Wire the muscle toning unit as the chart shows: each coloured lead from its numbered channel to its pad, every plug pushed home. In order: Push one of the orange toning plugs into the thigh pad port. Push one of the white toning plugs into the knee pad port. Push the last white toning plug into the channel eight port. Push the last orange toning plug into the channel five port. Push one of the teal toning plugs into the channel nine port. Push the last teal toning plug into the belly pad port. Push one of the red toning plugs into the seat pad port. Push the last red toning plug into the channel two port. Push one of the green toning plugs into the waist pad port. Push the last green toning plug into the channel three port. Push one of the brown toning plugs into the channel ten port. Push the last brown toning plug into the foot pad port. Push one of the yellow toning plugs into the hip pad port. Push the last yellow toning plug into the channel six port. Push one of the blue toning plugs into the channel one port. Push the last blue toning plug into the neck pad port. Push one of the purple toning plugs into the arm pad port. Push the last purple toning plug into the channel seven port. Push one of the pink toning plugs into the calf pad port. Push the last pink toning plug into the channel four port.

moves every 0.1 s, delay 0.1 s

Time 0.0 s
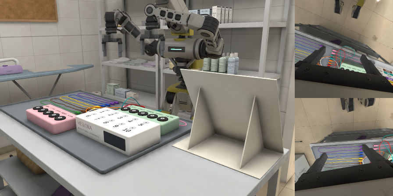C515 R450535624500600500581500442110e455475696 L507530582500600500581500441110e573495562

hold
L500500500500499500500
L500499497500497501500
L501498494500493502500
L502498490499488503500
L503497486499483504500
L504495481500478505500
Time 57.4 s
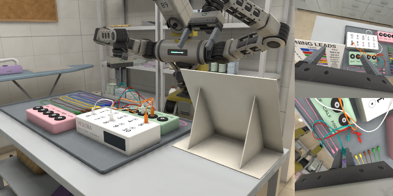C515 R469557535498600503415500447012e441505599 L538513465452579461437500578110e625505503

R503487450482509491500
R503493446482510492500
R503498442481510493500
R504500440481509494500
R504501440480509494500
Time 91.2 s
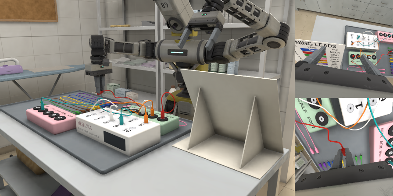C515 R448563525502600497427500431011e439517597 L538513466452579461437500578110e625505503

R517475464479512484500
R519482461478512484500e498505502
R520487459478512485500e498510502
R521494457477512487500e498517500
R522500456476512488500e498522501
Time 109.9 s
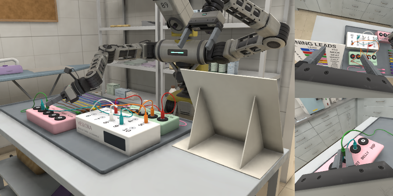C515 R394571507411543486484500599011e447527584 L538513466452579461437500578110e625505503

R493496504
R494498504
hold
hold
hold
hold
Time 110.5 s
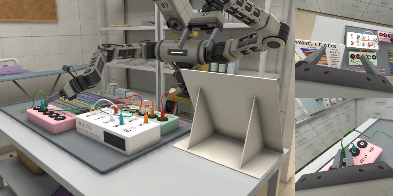C515 R392569509411543486484500599011e446526586 L538513465452579461437500578110e625505503

R504504498
R507506496
R506507496
R502506498
R500507500
R500509500
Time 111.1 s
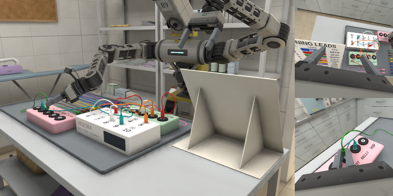C515 R394572507411543486484500599011e447527584 L538513465452579461437500578110e625505503

R500511500
R500514500500500499500
R500517500501500497500
R501517500
R501519500501499496500
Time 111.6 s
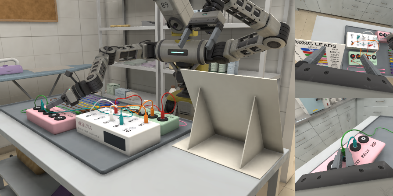C515 R394575507410542486484500599011e448530583 L538513466452579461437500578110e625505503

R502517500
R501511500501500497500
R500504500501500498500
R500501500
R500499500
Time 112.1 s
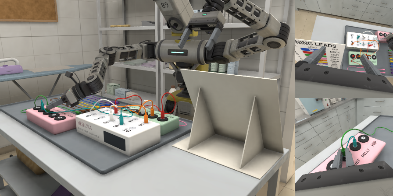C515 R394576508410542486485501599011e448530584 L538513466452579461437500578110e625505503

R500500500
hold
hold
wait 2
R501505500
R501510500501500499500
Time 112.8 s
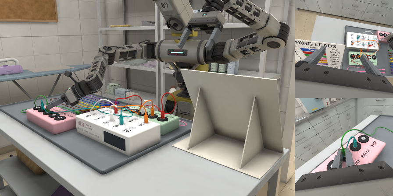C515 R394575507411543486484500599011e447529584 L538513465452579461437500578110e625505503

R502514499501500498500
R503517499501499496500
R502517500
R501519501502499495500
R502520501
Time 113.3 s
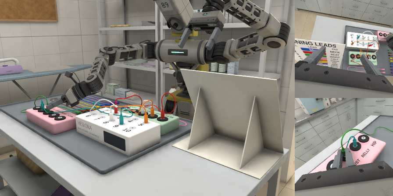C515 R394576508410542485484501599011e448530584 L539513466452579461437500578110e625505503

R503521501
R503522500
R502520499
R501512499502499496500
R500504500501499498500
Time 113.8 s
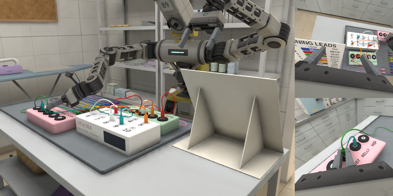C515 R394576508410542486484500599011e448531583 L539513466452579461437500578110e625505503

R500501500
R500500500
R500500500
hold
hold
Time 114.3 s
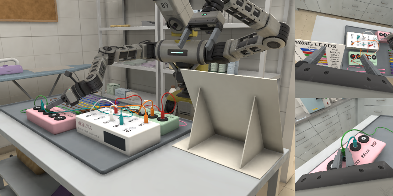C515 R394575507411543485483500599011e447530584 L538513465452579461437500578110e625505503

R500495500
R500490500
R501486500
R500486500
R497493502500501500500e499493501
R494496504
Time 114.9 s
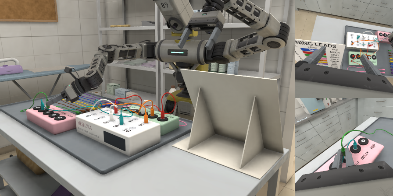C515 R394571507411543485483500599011e446527585 L538513466452579461437500578110e625505503

R495498504
hold
hold
hold
hold
R502494497
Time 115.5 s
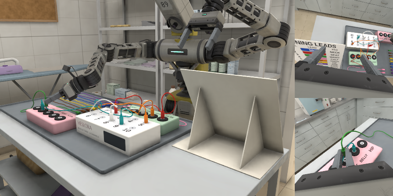C515 R392570509411543486484500599011e446526586 L538513465452579461437500578110e626505503

R504489493
R504491488
R502499486
R501508490
R500514495
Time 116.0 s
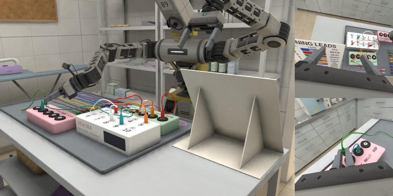C515 R393567504411544486484500599011e449525582 L538513465452579461437500578110e626505503

R500514500
R500511503
R502506509
R504502514
R505500517
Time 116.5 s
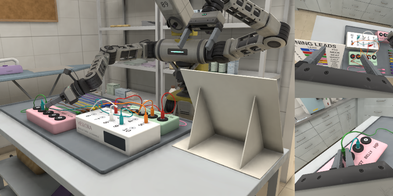C515 R394573506411543486484500599011e449528582 L538513465452579461437500578110e626505503

R505500517
R505500517
R505500516
R505500516
R505500515
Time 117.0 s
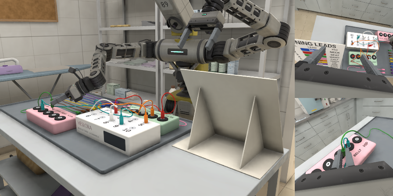C515 R397572515411543486484500599011e443526590 L538513465452579461437500578110e626505503

R503500510
R501500502
R496499491
R493499482
R492499478
